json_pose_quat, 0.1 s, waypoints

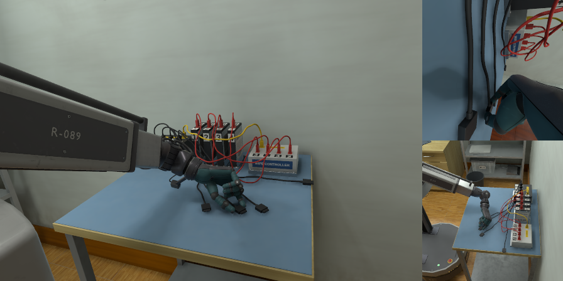R 552 -165 10, -48 -63 -61, 79 -61 0, 5, tips 13 31 122, 15 68 123, 7 35 84, -8 30 76, -18 31 67. Base. Camera 3 -329 386, 88 35 -31, 34 -94 -9
{"arm": {"position": [0.552, -0.165, 0.010], "rotation": [0.195, 0.806, 0.394, -0.396], "gripper": 0.005, "thumb": [0.013, 0.031, 0.122], "index": [0.015, 0.068, 0.123], "middle": [0.007, 0.035, 0.084], "ring": [-0.008, 0.030, 0.076], "little": [-0.018, 0.031, 0.067]}, "base": [0.000, 0.000, 0.000]}

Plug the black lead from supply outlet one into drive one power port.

{"arm": {"position": [0.553, -0.165, 0.010], "rotation": [0.193, 0.808, 0.388, -0.399], "middle": [0.007, 0.034, 0.083], "little": [-0.017, 0.032, 0.068]}}
